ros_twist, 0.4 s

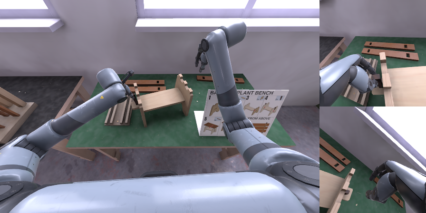R 628 -251 1100, 1 0 -100, 100 0 1, 16, tips 16 24 124, 25 69 125, 6 44 75, -13 40 67. L 554 140 968, -1 -42 -91, -80 -55 26, 1, tips 16 -34 123, 24 -58 125, 6 -45 64, -14 -43 57. Base. Camera 123 -4 1443, 59 -3 -81, -6 -100 0

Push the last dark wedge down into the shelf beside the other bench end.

right_twist: {linear: {x: 0.000, y: 0.000, z: 0.000}, angular: {x: 0.00, y: 0.00, z: 0.00}}
right_gripper: {position: 0.016}
right_thumb: {thumb_x: 0.000, thumb_y: 0.000, thumb_z: 0.000}
right_index: {index_x: 0.000, index_y: 0.000, index_z: 0.000}
right_middle: {middle_x: 0.000, middle_y: 0.000, middle_z: 0.000}
right_ring: {ring_x: 0.000, ring_y: 0.000, ring_z: 0.000}
left_twist: {linear: {x: -0.011, y: -0.005, z: -0.004}, angular: {x: 0.06, y: -0.14, z: 0.01}}
left_gripper: {position: 0.000}
left_thumb: {thumb_x: 0.000, thumb_y: 0.000, thumb_z: 0.000}
left_index: {index_x: 0.000, index_y: 0.000, index_z: 0.000}
left_middle: {middle_x: 0.000, middle_y: 0.000, middle_z: 0.000}
left_ring: {ring_x: 0.000, ring_y: 0.000, ring_z: 0.000}
cmd_vel: {linear: {x: 0.000, y: 0.000}, angular: {z: 0.000}}
